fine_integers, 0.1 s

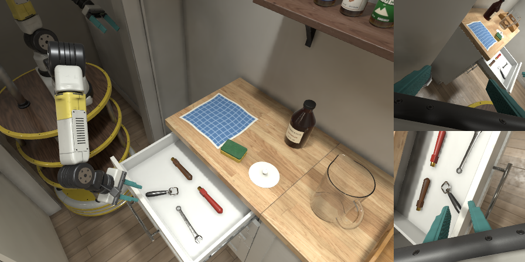R 47 -761 160, 50 -9 -86, -74 -56 -37, 36. L 400 35 363, 26 -78 -57, -76 -53 38, 110. Camera -47 -1268 1018, 40 53 -75, 78 -63 -2
4717,-76105,16037,-25300,13816,-7382,3570,39950,3471,36341,21264,-8570,7768,11000

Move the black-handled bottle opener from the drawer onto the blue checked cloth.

7044,-75396,15623,-26911,12642,-6311,3569,39938,3451,36343,21245,-8574,7774,11000
